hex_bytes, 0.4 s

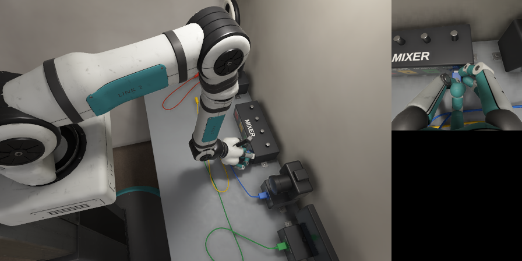R 198 887 413, 71 66 23, -41 66 -63, 23, tips 0 16 124, 16 -3 143, 12 17 143, 13 -17 91, -22 -8 143. Base. Camera 936, 0 87 50, 100 0 0

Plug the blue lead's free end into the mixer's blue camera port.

800800800800800800D3080080080089777482B80C80F80680080080081B801809804800800
